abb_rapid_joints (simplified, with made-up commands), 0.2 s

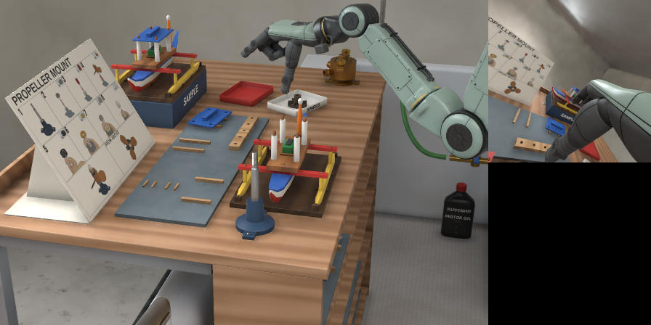R joints 19 11 116 12 -62 -10, 683 -146 209, 47 -6 -88, 87 -12 48, 77, tips 28 -7 149, 19 125 148, 8 52 95, -14 47 86. Torso joints 676. Base. Camera -31 1499 804, 39 -82 -42, -91 -42 -1
MoveAbsJ [19.4,10.7,116.2,11.9,-62.3,-10.3], v10, fine, tool0;
g_MoveTo 77.0;
Set_thumb [28.2,-7.5,149.4];
Set_index [19.5,124.8,148.4];
Set_middle [7.5,52.4,94.9];
Set_ring [-13.5,47.5,86.3];
Set_torso [675.9];
Set_base [0.0,0.0,0.0];

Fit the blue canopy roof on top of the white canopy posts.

MoveAbsJ [19.4,11.3,115.6,11.6,-62.8,-10.4], v20, fine, tool0;
g_MoveTo 80.9;
Set_thumb [19.4,-9.8,147.9];
Set_index [19.3,123.3,149.1];
Set_middle [7.5,52.7,89.6];
Set_ring [-13.5,48.0,79.9];
Set_base [0.2,0.0,0.0];
